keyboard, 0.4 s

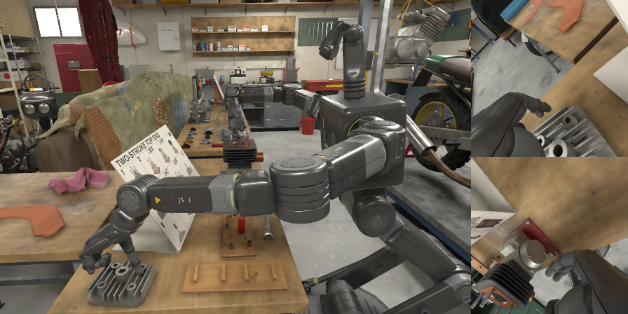R 1 275 1197, 22 0 -97, -2 100 -1, 66, tips 15 6 124, 24 87 125, 6 88 126, -10 40 66, -21 39 59. L -283 447 530, 4 100 0, 99 -4 -14, 96, tips 15 10 124, 24 -103 125, 6 -103 125, -10 -40 66, -21 -39 59. Base. Camera 499, -1 33 94, 100 2 0

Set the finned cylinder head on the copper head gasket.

L> a1 f6 s1 q2 x1
